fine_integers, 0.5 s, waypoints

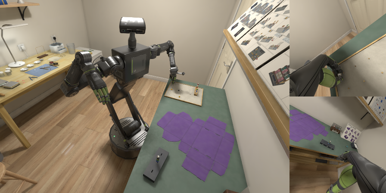R 255 -441 342, 0 0 -100, 100 0 0, 96, tips 15 -12 123, 21 106 124, 4 106 125, -13 107 122, -28 104 102. L 171 489 25, 2 0 -100, 44 -90 0, 7, tips 15 -33 125, 24 -55 125, 7 -55 125, -10 -41 59, -22 -41 54. Base. Camera 853 -756 835, -53 60 -60, 72 69 6
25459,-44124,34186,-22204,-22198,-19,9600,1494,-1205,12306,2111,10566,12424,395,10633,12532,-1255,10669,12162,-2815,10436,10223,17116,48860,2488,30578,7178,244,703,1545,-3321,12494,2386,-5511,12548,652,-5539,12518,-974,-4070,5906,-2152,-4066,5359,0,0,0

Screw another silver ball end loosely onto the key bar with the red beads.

25415,-44008,34240,-22207,-22200,-1,9600,1492,-1200,12307,2112,10562,12425,393,10631,12533,-1256,10665,12164,-2816,10434,10224,19556,50029,6076,30603,7199,157,0,1629,-4459,12209,2274,-5045,12378,618,-5235,12416,-1050,-4140,5836,-2142,-4093,5264,5,-13,-1
